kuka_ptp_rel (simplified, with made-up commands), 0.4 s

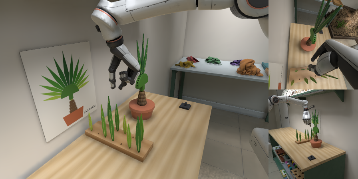R joints 4 40 61 -52 105 105, 736 -131 1048, 33 10 -94, -69 -66 -31, 4, tips 22 48 176, 22 85 178, 9 62 106, -14 57 94, -30 56 85. Torso joints 539. Base. Camera 490 480 1315, 24 -88 -40, -96 -26 -1

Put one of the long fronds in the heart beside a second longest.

PTP_REL {A1 -3.59, A2 4.46, A3 -4.30, A4 -9.26, A5 2.64, A6 -5.18}
GRIP(4.5)
